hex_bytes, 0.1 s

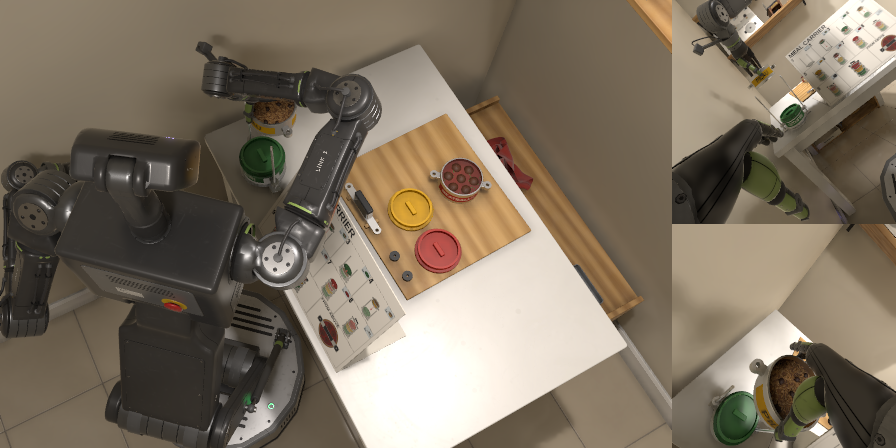R -112 1374 882, -1 100 1, 83 1 56, 96, tips -3 -3 121, 24 128 112, 1 115 121, -19 113 117, -34 118 92. L -462 1506 724, 35 93 13, -86 37 -35, 96, tips 15 12 123, 21 -106 124, 4 -106 125, -13 -107 122, -28 -104 102. Base. Camera 1650, 4 92 39, 100 -4 0

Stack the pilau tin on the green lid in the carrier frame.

82578085B8097F483B02C8008008008008008008008008008008008008008008007FF8047FF8078047FE000800800800800800800800800800800800800800800800800800800
